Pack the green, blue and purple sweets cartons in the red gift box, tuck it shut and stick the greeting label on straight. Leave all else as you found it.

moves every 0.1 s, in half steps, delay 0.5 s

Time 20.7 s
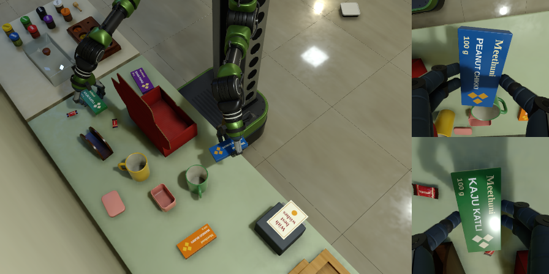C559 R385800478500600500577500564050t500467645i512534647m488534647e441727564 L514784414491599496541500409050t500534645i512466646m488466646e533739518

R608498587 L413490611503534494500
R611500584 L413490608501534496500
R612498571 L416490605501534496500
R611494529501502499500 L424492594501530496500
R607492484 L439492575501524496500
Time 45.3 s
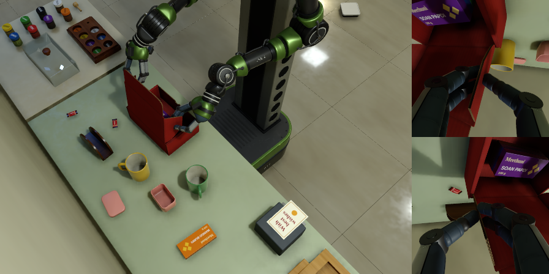C559 R434779476481576438585481451000t500491644i512504645m488508646e498738579 L473780431419555480534516407000t500510643i512495645m488495645e589734494

R519532515472500535500 L519548510469512529500
R513534518474492536500 L513540507478512520500
R510534518477488536500
R507524513484490526500t500512495i500488494m500493497
R506514508 Lt500491497i500514492
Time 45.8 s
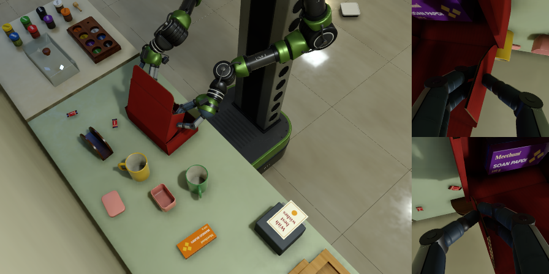C559 R440783475460561431576480439000t500491644i512505646m488508646e497737586 L475784435411530465539510409000t500509643i512494645m488495645e595733490

hold
hold
Ri500487493m500494497
hold
Lt500492498i500515492m500508496
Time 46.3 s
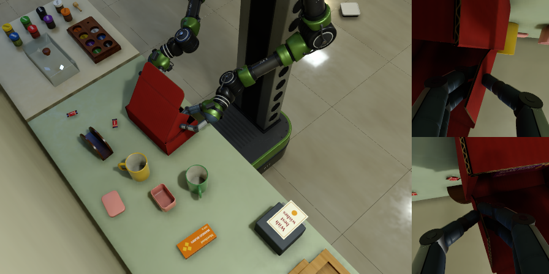C559 R442789478454541421583488445000t500491644i512505646m488507646e497736592 L477788436407518467534504406000t500509643i512494645m488495646e594733490

hold
R500500497
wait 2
Ri500486493m500495498
hold
Lt500493498i500516491
hold
Rt500506498i500492497m500497499
R501498499t500499500i500499500m500499500
R503498503t500499500i500501500m500502500
R506496506t500498500i500503500m500503500
R512490517t500497500i500504500m500505500
R519484529t500492500i500512500m500509500
R525478543t500482500i500519500m500517500 Li500517490m500509495
R529474553t500476501i500524501m500524501
